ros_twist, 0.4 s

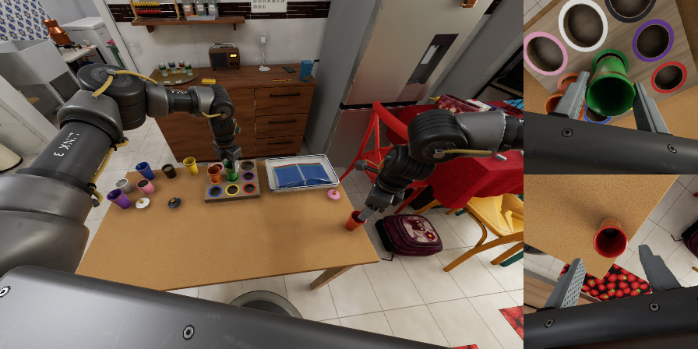R 457 -277 138, 0 0 -100, 87 -49 0, 66. L 604 219 98, 0 0 -100, -49 -87 1, 51. Base. Camera 127 12 633, 64 10 -76, 15 -99 0

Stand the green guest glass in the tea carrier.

right_twist: {linear: {x: 0.000, y: 0.000, z: 0.000}, angular: {x: 0.00, y: 0.00, z: 0.00}}
right_gripper: {position: 0.066}
left_twist: {linear: {x: -0.002, y: 0.001, z: -0.042}, angular: {x: 0.00, y: 0.00, z: 0.00}}
left_gripper: {position: 0.046}
cmd_vel: {linear: {x: 0.000, y: 0.000}, angular: {z: 0.000}}
